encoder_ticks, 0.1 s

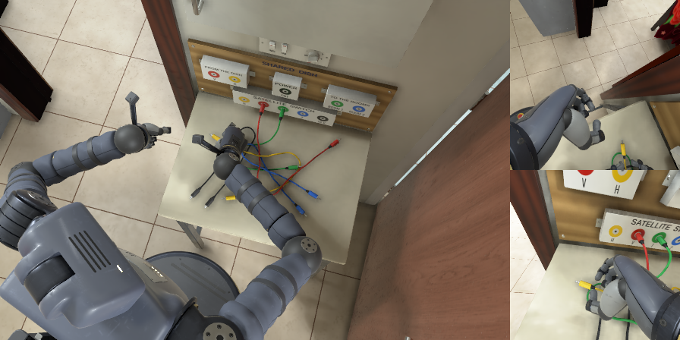R joints 55 12 -89 82 20 -50 97, 547 116 25, -1 45 -89, 100 3 0, 10, tips 17 29 107, 18 65 108, 6 43 75, -10 40 66, -21 39 60. L joints 10 40 -26 128 19 -103 160, 462 252 101, 62 -35 -70, 19 -80 57, 11, tips 17 -29 107, 17 -65 108, 7 -43 74, -10 -40 66, -21 -39 59. Torso joints 700. Base. Camera 150 -266 1368, 26 17 -95, 54 -84 0
2679,2183,1041,2985,2279,1481,3152,10,17,29,107,18,65,108,6,43,75,-10,40,66,-21,39,60,2165,2501,1748,3505,2263,880,3874,11,17,-29,107,17,-65,108,7,-43,74,-10,-40,66,-21,-39,59,700,0,0,2048

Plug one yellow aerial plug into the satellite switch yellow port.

2669,2152,1038,2931,2274,1509,3143,10,17,29,107,18,65,108,6,43,75,-10,40,66,-22,39,60,2166,2501,1748,3505,2263,880,3874,10,18,-28,106,17,-65,108,7,-43,75,-10,-40,66,-21,-40,59,700,0,0,2048
